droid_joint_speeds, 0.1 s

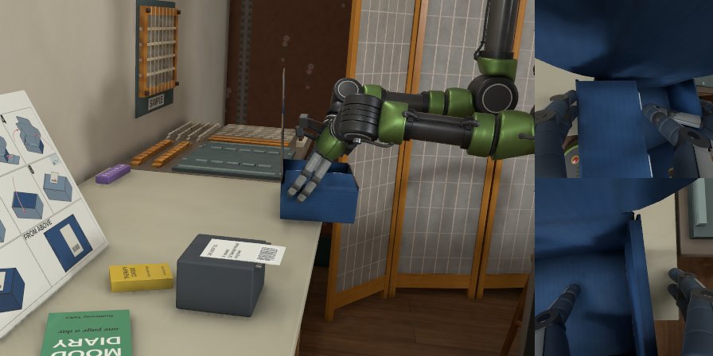R joints -5 -9 100 39 -75 77, 480 -125 820, 37 -1 -93, 9 -100 4, 121, tips 0 -70 145, 12 68 147, -12 68 146. L joints -4 -14 107 65 -69 69, 472 57 890, 50 -36 -79, -11 -93 36, 86, tips 0 34 146, 12 -69 146, -12 -69 147. Torso joints 692. Base. Camera 377 1386 1209, 13 -96 -24, -99 -14 6

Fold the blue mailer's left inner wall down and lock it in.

[0.00, 0.00, 0.00, 0.00, 0.00, 0.00, 0.16, 0.000, 0.000, 0.000, 0.000, 0.000, 0.000, 0.000, 0.000, 0.000, -0.03, -0.04, 0.03, -0.11, 0.12, 0.03, 0.44, 0.000, -0.122, -0.029, 0.000, 0.099, 0.020, 0.000, 0.100, 0.020, 0.000, 0.000, 0.000, 0.00]
